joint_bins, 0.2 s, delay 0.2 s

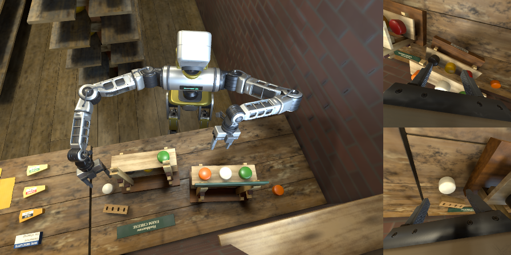R joints 103 65 -121 68 -62 53 142, 549 -456 103, 37 21 -90, -52 85 -1, 88. L joints 118 52 -94 123 -81 81 84, 402 147 276, 34 -15 -93, -17 96 -22, 69. Torso joints 407. Base. Camera 713 -15 1119, -43 3 -90, -2 100 4

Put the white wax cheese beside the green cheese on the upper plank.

124 125 128 126 129 124 128 204 128 128 128 128 128 128 128 160 128 128 128 128
